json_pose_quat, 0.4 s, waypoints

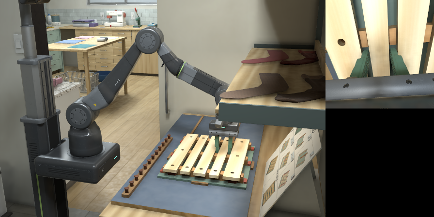R 665 20 56, 0 0 -100, -100 1 0, 38. Base. Camera 858 -1387 685, -29 91 -30, 96 30 -2
{"arm": {"position": [0.665, 0.020, 0.056], "rotation": [0.000, 0.704, -0.710, 0.002], "gripper": 0.038}, "base": [0.000, 0.000, 0.000]}

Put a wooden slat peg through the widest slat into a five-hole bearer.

{"arm": {"position": [0.665, 0.020, 0.064], "gripper": 0.048}}
